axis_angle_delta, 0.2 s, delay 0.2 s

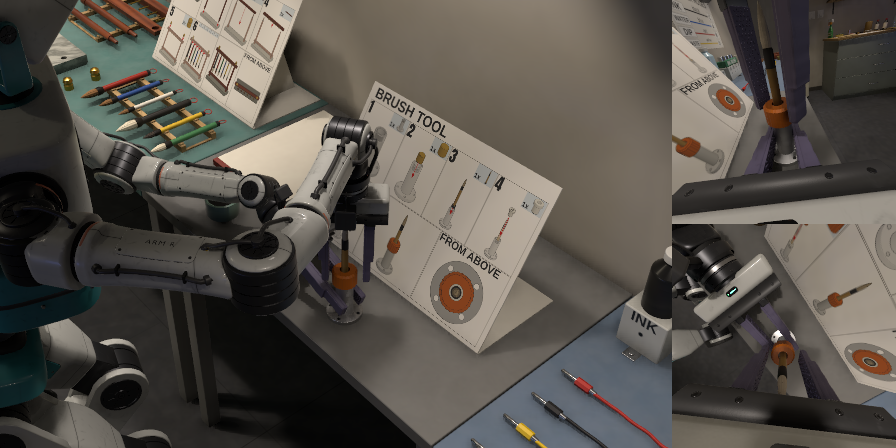R 506 -219 96, 0 0 -100, 89 -46 0, 55. L 507 -227 36, 26 -90 -34, -96 -28 0, 29. Camera 51 -1197 1075, 32 71 -63, 91 -41 0

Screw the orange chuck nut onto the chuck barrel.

right position: 0.0 0.0 3.4; rotation: -0.05 0.22 -0.97 0.1; gripper: 7.0
left position: 0.0 0.0 0.0; rotation: 0.86 0.26 -0.44 0.2; gripper: 0.0
